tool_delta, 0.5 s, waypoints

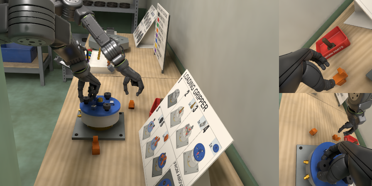R -167 468 910, -11 98 -15, 61 18 77, 27, tips 11 20 104, 20 60 105, 5 59 105, -8 34 50, -18 33 45. L 5 512 1077, 0 100 0, -100 0 2, 32, tips 13 -17 104, 20 -61 105, 6 -62 105, -8 -34 56, -18 -33 50. Base. Camera 1447, 3 43 90, 100 -7 0

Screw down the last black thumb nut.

R499501499499476370502t501498500i500501500m500501500r500500502l500500501 L500500500500500500501t500500500m500500500r500501499l501500500 B500500500
